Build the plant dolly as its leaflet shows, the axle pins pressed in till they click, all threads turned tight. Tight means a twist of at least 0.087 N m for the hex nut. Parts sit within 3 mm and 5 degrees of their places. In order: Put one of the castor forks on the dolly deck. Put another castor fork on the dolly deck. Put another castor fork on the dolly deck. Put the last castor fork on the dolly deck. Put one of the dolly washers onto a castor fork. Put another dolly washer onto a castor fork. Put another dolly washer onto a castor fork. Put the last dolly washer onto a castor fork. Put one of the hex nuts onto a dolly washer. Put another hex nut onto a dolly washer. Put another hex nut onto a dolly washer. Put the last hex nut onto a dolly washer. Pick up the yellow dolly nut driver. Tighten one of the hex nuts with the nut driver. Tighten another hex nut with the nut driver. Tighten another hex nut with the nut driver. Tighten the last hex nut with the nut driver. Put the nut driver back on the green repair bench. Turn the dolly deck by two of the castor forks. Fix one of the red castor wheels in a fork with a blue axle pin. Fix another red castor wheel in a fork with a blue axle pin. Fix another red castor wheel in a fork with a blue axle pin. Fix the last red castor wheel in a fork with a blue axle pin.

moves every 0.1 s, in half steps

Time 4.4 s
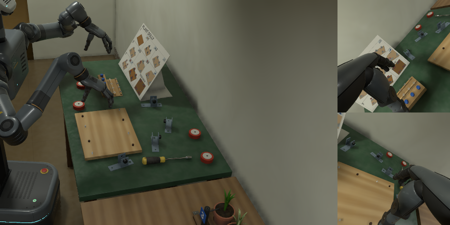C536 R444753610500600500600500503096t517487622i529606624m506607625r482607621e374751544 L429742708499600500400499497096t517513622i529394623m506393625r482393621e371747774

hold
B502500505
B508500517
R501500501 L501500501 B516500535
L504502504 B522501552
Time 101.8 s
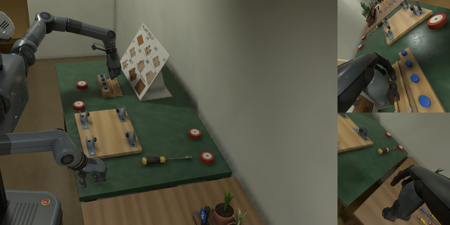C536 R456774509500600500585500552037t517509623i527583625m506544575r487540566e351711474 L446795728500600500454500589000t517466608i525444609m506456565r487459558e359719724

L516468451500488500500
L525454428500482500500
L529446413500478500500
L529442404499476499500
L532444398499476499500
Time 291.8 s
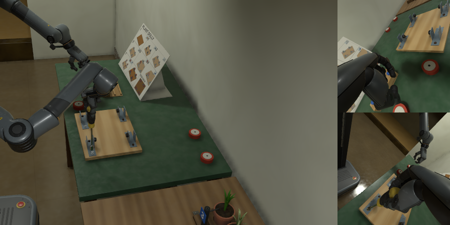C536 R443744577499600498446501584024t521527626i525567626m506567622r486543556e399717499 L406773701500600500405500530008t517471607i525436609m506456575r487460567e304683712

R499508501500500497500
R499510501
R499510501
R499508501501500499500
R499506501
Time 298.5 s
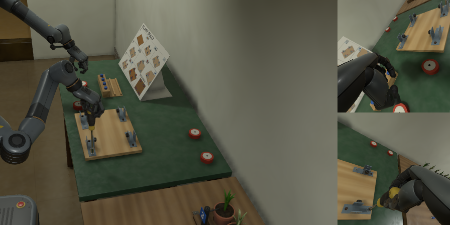C536 R442749580498600500600502491024t521527626i525567626m506567621r486543556e394730499 L406773701500600500405500530008t517471607i525436609m506456575r487460567e304683712

R496494496500422500500t503542482e466488446
R496498493499390501500
R497498494500380500500
R500496497501378501500
R501496499501378501500
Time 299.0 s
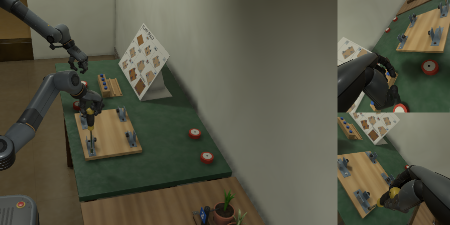C536 R441749579498600497567503575024t520527626i525566626m506567622r486543556e386725485 L406773700500600500405500530008t517471607i525436609m506456575r487460567e304683712

R501496499503380500500e517494514
R500496497503380500500
R500498497501380501500
R503498497501380501500
R501504501501410501500
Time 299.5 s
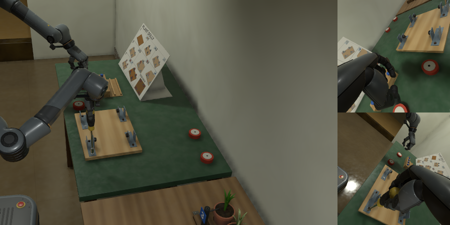C536 R442749578501600498463503593024t520527626i525566626m506567622r486543556e395723496 L406773700500600500405500530008t517471607i525436609m506456575r487460567e304683712

R500512503501458501500
R497512500500520500500
R497510497499578501500
R497510497500610500500
R500512500500620500500
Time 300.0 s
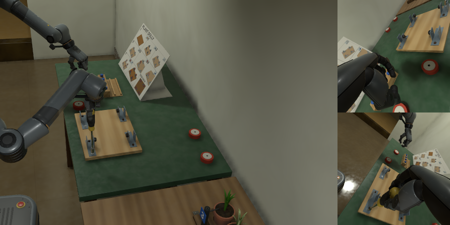C536 R442749578500600497481502598024t519527626i525566626m506567621r486543556e391724491 L405773701500600500405500530008t517471607i525436609m506456575r487460567e304683712

R500512503500620500500
R499512504500618500500
R499512504500618500500e489524500
R500512503501618499500t506542482
R501510504501620499500
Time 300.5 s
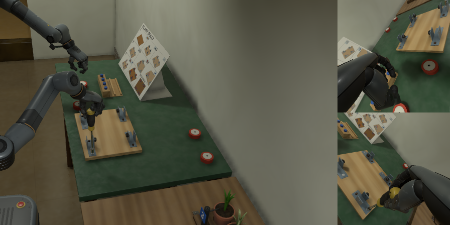C536 R441749579499600499585502553024t520527626i525566626m506567621r486543556e386727487 L405773701500600500405500530008t517471607i525436609m506456575r487460567e304683712

R503506506500622500500e549518570
R504500504500596500500
R503494503499548499500
R499490499500486500500
R496492496500428500500e468490447
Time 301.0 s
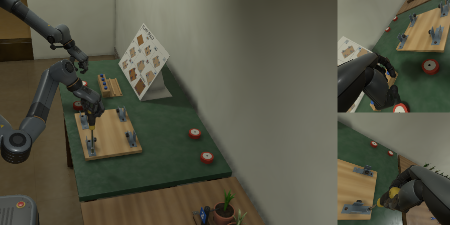C536 R442749580498600499600502498024t521527626i525567626m506567621r486543556e393729497 L406774701500600500405500530008t517471607i525436609m506456575r487460567e304683712

R496496493500392500500e454486430
R497498494500380500500
R499496496501378501500
R501496499501380501500
R501496499503380500500
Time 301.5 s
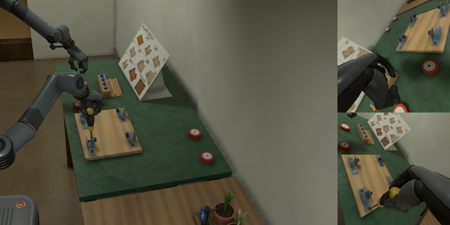C536 R441749579498600497550504586024t521527626i525567626m506567621r486543556e386723485 L406773701500600500405500530008t517471607i525436609m506456575r487460567e304683712

R501496499503380500500
R501496499501380501500
R501498499501378501500
R500500500503404503500
R500498503501454501500
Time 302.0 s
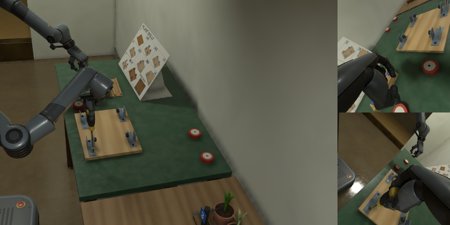C536 R442749578500600498451502587024t521527626i525567626m506567621r486543556e397722498 L406773701500600500405500530008t517471607i525436609m506456575r487460567e304683712

hold
hold
hold
Rt504542482
hold
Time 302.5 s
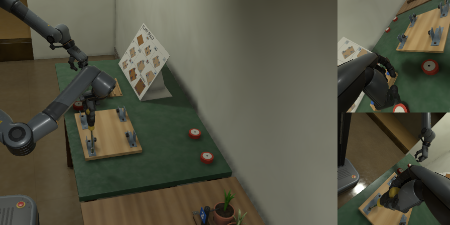C536 R442748578501600498446502584024t520527626i525567626m506567621r486543556e398722500 L406773701500600500405500530008t517471607i525436609m506456575r487460567e304683712

R501500501
hold
hold
hold
R500500500
hold
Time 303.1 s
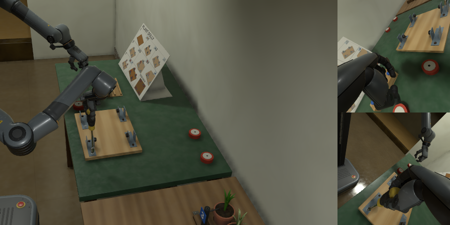C536 R442749578501600498447502584024t520527626i525567626m506567621r486543556e398722500 L406773701500600500405500530008t517471607i525436609m506456575r487460567e304683712

R497500500
R496502499e500496497
R496508499e499496496
R497512500500508500500
R497512500500548500500
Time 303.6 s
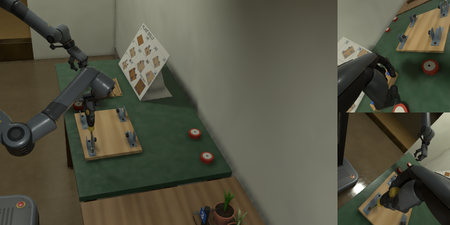C536 R441749579501600498452502588024t520527626i525566626m506567621r486543556e398721499 L406773701500600500405500530008t517471607i525436609m506456575r487460567e304683712

R499512501500594500500
R499512499500614500500
R497512500500616500500
R499512504501614501500
R500512506501614501500
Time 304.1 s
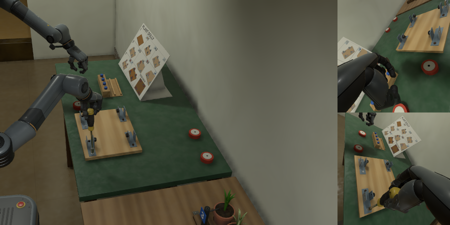C536 R441750579499600498542502591024t520527626i525566626m506567621r486543556e386721484 L405773700500600500405500530008t517471607i525436609m506456575r487460567e304683712

R501512504500616500500
R501512504500620500500
R503510503500622500500
R504506504500618500500
R503500503499580499500
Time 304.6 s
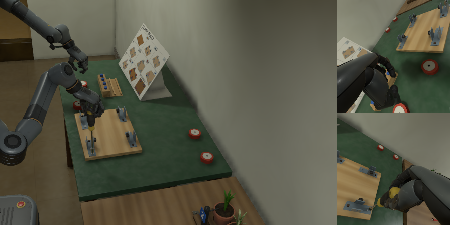C536 R442749580499600501600501498024t520527626i525566626m506567621r486543556e392728495 L406773701500600500405500530008t517471607i525436609m506456575r487460567e304683712

R500492503
R499492499499468501500
R496494496499414501500
R494496491500386500500
R496496493501380501500
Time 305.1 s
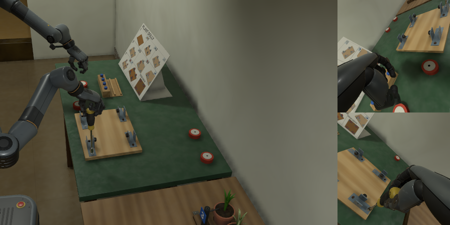C536 R441749579498600498585503552024t520527626i525567626m506567621r486543556e388725488 L406773700500600500405500530008t517471607i525436609m506456575r487460567e304683712

R499498496501382501500
R500498497501384501500
R501496496503384500500
R501496496503384500500
R503498497501384501500
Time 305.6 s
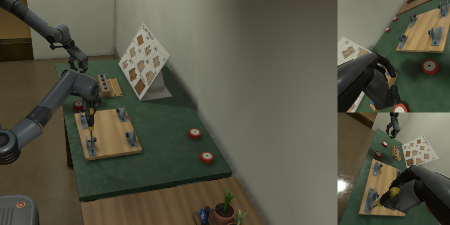C536 R441749578500600497495503600024t520527626i525567626m506567621r486543556e390720487 L406773700500600500405500530008t517471607i525436609m506456575r487460567e304683712

R501498499501382501500
R501504501501410501500
R500512503501456501500
R497512500500520500500
R494512497499578499500
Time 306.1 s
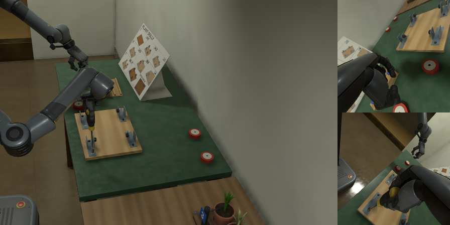C536 R441750579501600498453502588024t520527626i525566626m506567621r486543556e397721497 L406773701500600500405500530008t517471607i525436609m506456575r487460567e304683712

R497512497500610500500
R499512501501616501500
R499512504501616501500e455508454
R500512506500614500500e469540486
R500512506500616500500e487550510
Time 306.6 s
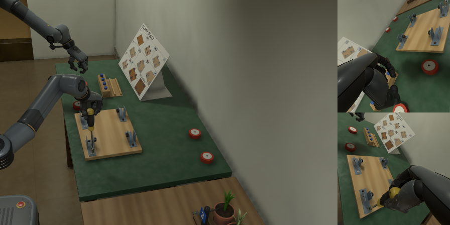C536 R441750579499600498561502579024t520527626i525566626m506567621r486543556e385724484 L405773701500600500405500530008t517471607i525436609m506456575r487460567e304683712

R501512504500620500500e507542527
R503512503500620500500e528532551
R504508504500622500500e546520570
R504502504500600500500e545512568
R501496501500552500500
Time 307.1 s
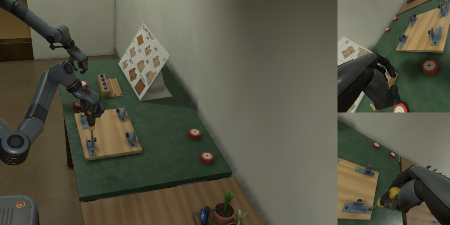C536 R442750580499600500600501497024t520527626i525566626m506567621r486543556e393731498 L406773701500600500405500530008t517471607i525436609m506456575r487460567e304683712

R497492500500492500500
R496492496500434500500e472492455
R494496494499396501500e457488433
R496498493500382500500
R499496496501380501500
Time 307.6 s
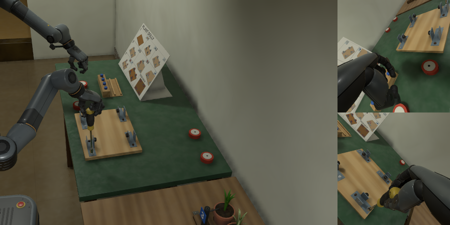C536 R441749579498600498578503563024t520527626i525566626m506567621r486543556e387728488 L406773700500600500405500530008t517471607i525436609m506456575r487460567e304683712

R500496497501380501500
R500496497501380501500
R501498496503380500500
R501498496501380501500
R501498499501378501500
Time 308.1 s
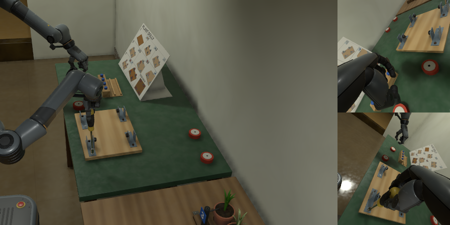C536 R441749578500600497489503599024t520527626i525566626m506567621r486543556e391723491 L406773700500600500405500530008t517471607i525436609m506456575r487460567e304683712

R501498501501400501500
R501498501501448501500
Re510490510
hold
hold
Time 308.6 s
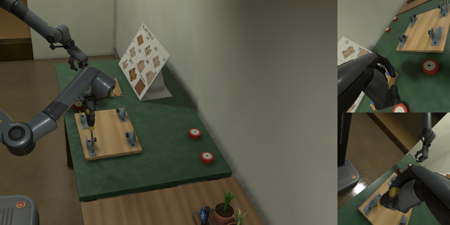C536 R441749578501600498446502584024t520527626i525567626m506567621r486543556e398721499 L406773701500600500405500530008t517471607i525436609m506456575r487460567e304683712

R497500497
R499502496
R500508497
R499514499500508500500
R497512500500550500500
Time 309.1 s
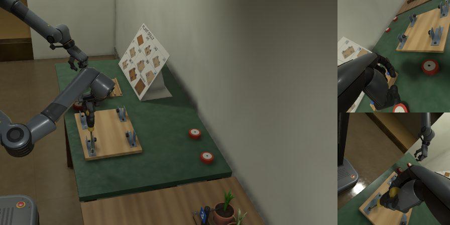C536 R441750578501600498452502588024t520527626i525566626m506567621r486543556e397722498 L406773701500600500405500530008t517471607i525436609m506456575r487460567e304683712

R497512500499594501500
R496512501499614501500
R497512503500616500500
R499512504500614500500
R499512507500614500500
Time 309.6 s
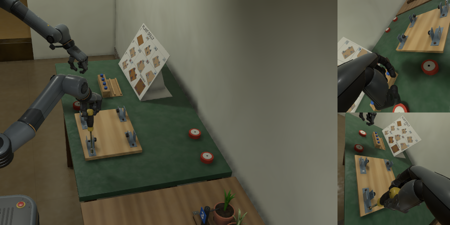C536 R440750578499600498551502586024t520526626i525566626m506567621r486543556e386721484 L406773700500600500405500530008t517471607i525436609m506456575r487460567e304683712

R500512506500616500500e497530511
R503512506500620500500e518540535
R503510506500622500500
R504506504500618500500
R504498504499580499500
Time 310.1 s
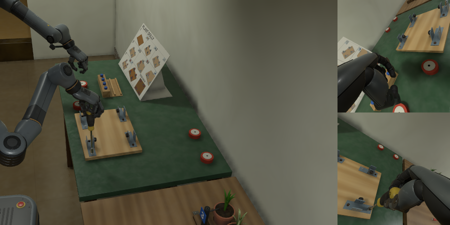C536 R441750580499600501600501498024t520527626i525566626m506567621r486543556e392729495 L406773701500600500405500530008t517471607i525436609m506456575r487460567e304683712

R500492503
R499492499499468501500
R494494494499414501500
R494496491500386500500
R496498493500378500500
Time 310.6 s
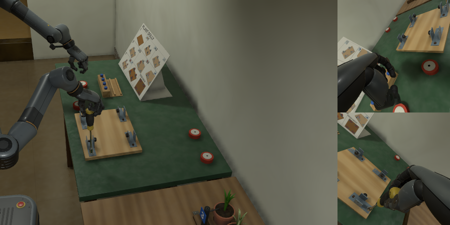C536 R440749579498600498585503552024t520527626i525566626m506567621r486543556e388727489 L406773700500600500405500530008t517471607i525436609m506456575r487460567e304683712

R500498494501380501500
R501496496501384501500
R501496496503384500500
R501496496503382500500
R503496494501380501500
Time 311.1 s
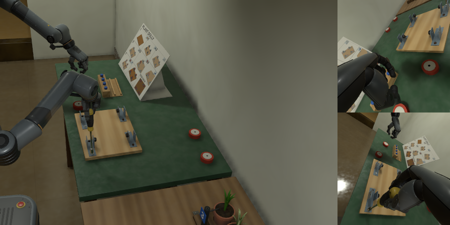C536 R441749577500600497494503600024t520527626i525566626m506567621r486543556e389721487 L406773700500600500405500530008t517471607i525436609m506456575r487460567e304683712

R504498499500380503500
R503506500501414501500
R500514503501462501500
R497512500500526500500
R496512499500582500500
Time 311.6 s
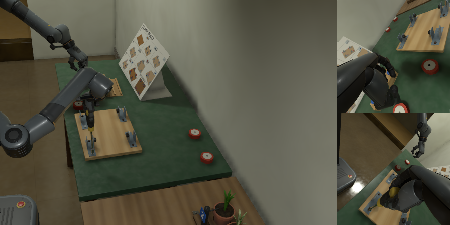C536 R441750578501600498455502589024t520527626i525566626m506567621r486543556e396722496 L406773701500600500405500530008t517471607i525436609m506456575r487460567e304683712

R496512499500612500500
R497512503500616500500
R499512507501616501500
R499512507501616501500e472512477
R500512506500616500500e491526503
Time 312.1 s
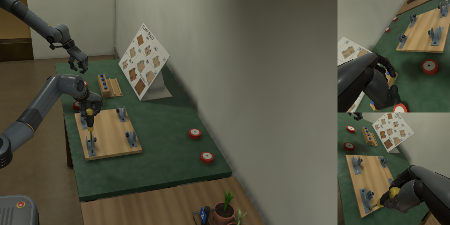C536 R440750579499600498563502578024t520526626i525566626m506567621r486543556e385722483 L406773701500600500405500530008t517471607i525436609m506456575r487460567e304683712

R500512506500618500500
R503510506500620500500
R506508506500622500500
R504502504500596500500
R501494504499546499500
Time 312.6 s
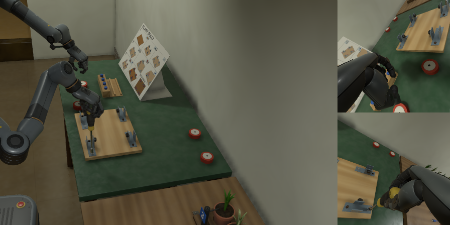C536 R441750580498600500600502493024t520527626i525566626m506567621r486543556e393730497 L406773701500600500405500530008t517471607i525436609m506456575r487460567e304683712

R499490499499486499500
R496492496500428500500
R493496493500394503500
R494498491500382500500
R497498494500380500500
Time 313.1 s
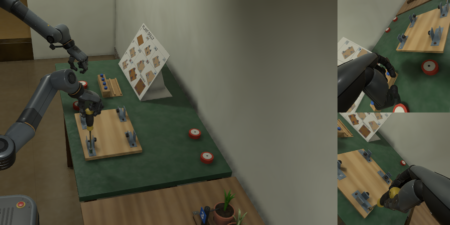C536 R440749579498600498583503556024t520527626i525566626m506567621r486543556e386725486 L406773700500600500405500530008t517471607i525436609m506456575r487460567e304683712

R501498496501382501500
R503496497501384501500
R504494496503386500500
R501496496503386503500
R503498497500382503500
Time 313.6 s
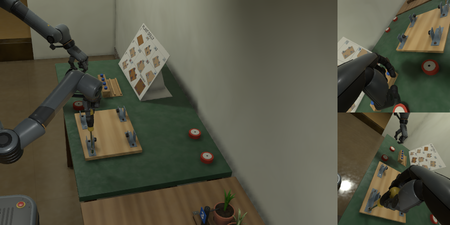C536 R441749577500600497480503598024t520527626i525566626m506567621r486543556e391721489 L406773700500600500405500530008t517471607i525436609m506456575r487460567e304683712

R503500500501398501500
R501498501501444501500
hold
R499496499500498500500t503542482
hold
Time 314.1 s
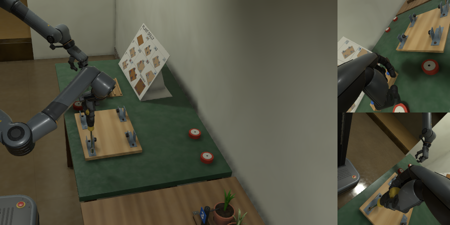C536 R441749577501600498446502584024t519527626i525566626m506568622r486543556e398721498 L406773701500600500405500530008t517471607i525436609m506456575r487460567e304683712

R500500500
hold
R500502503
R499504504
R499510501
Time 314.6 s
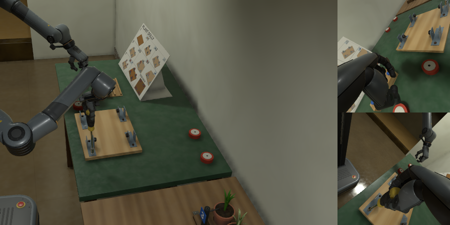C536 R441749578500600498446502584024t518527626i525566626m506568622r486543556e398721499 L406773701500600500405500530008t517471607i525436609m506456575r487460567e304683712

R500514500500518500500
R499512501500564500500t506542482
R499512501500604500500
R497510500500616500500
R499510501500616500500
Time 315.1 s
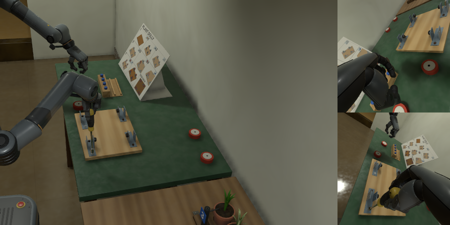C536 R441750579500600498517502598024t519527626i525566626m506568621r486543556e389722487 L405773700500600500405500530008t517471607i525436609m506456575r487460567e304683712

R500512506500614500500
R501512507500614500500e484520493
R503512506500618500500
R504510504500620500500
R506508503500622500500
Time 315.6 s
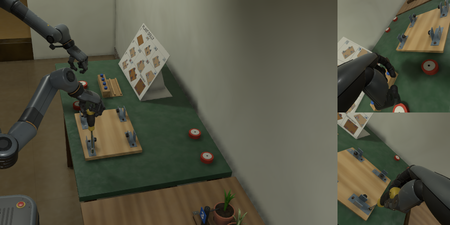C536 R441750580498600499595502531024t519527626i525566626m506568621r486543556e388726488 L405773701500600500405500530008t517471607i525436609m506456575r487460567e304683712

R504504501500610500500
R501496501499566499500
R499490501499512499500
R497492497500450500500
R494496494499404501500
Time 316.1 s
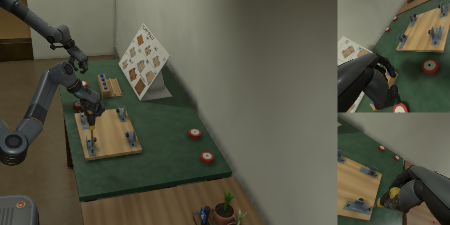C536 R442749581498600500600502508024t519527626i525566626m506568622r486543556e392729496 L406773701500600500405500530008t517471607i525436609m506456575r487460567e304683712

R494496491499384501500
R497496494501380501500
R499498499503382500500
R500498497503384500500
R501496496501384501500
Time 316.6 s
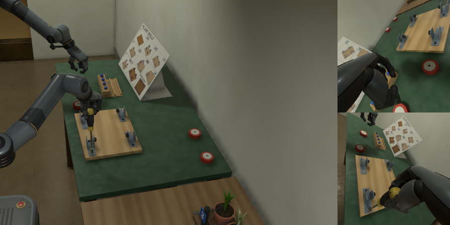C536 R441749579499600497531503595024t519527626i525566626m506568622r486543556e386722484 L406773701500600500405500530008t517471607i525436609m506456575r487460567e304683712

R501496496501384501500
R501498496501384501500
R503500497501386501500
R500506500501424501500
R499512501501474501500t507542482
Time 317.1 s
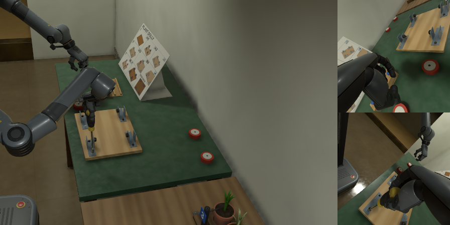C536 R441750578501600498447502585024t519527626i525566626m506568621r486543556e397721498 L406773701500600500405500530008t517471607i525436609m506456575r487460567e304683712

R497512500500538500500
R497512500499592499500
R497512500500614500500
R499512501501616501500
R500512506501616501500t503543482
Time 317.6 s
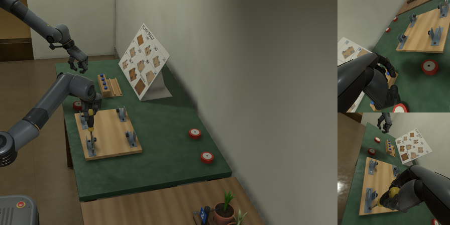C536 R441750578500600498519502598024t522526626i525566626m506567621r486543556e388721486 L405773700500600500405500530008t517471607i525436609m506456575r487460567e304683712

R500512508500614500500
R501512507500616500500e497530508
R503512506500620500500
R504510504501622499500
R506506503501620499500
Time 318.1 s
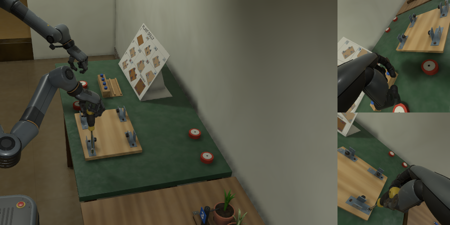C536 R441750580499600500598501518024t521527626i525566626m506567621r486543556e390727491 L406773700500600500405500530008t517471607i525436609m506456575r487460567e304683712

R503500503500586500500
R501494501
R499492499500474500500
R496492496500418500500t502542482
R494496494500388500500
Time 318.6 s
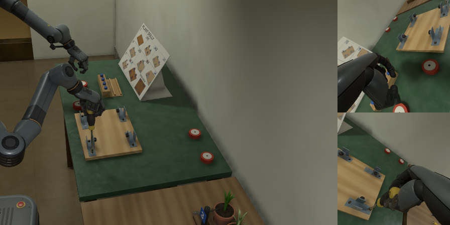C536 R441749580498600499595502530024t520527626i525566626m506567621r486543556e391728493 L406773701500600500405500530008t517471607i525436609m506456575r487460567e304683712

R494496494500380500500
R496498496500382500500
R500498497501384501500
R501496496501384501500
R501494496503384500500
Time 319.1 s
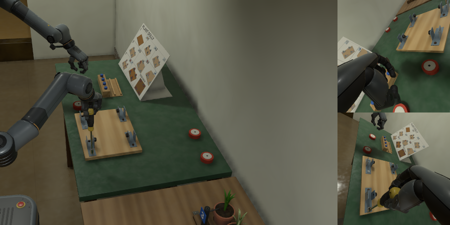C536 R441749579499600496528504596024t519527626i525566626m506567622r486543556e387721485 L406773701500600500405500530008t517471607i525436609m506456575r487460567e304683712

R501496496503384503500
R503498497501382501500
R501498499501406501500
R499498501501454501500t506542482
R499498501500488500500
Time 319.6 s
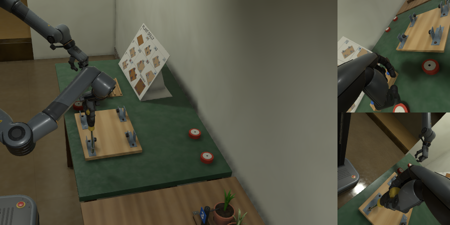C536 R441749578500600498446502584024t520527626i525566626m506567622r486543556e398721498 L406773701500600500405500530008t517471607i525436609m506456575r487460567e304683712

hold
hold
hold
R500508500
R499516499500508500500
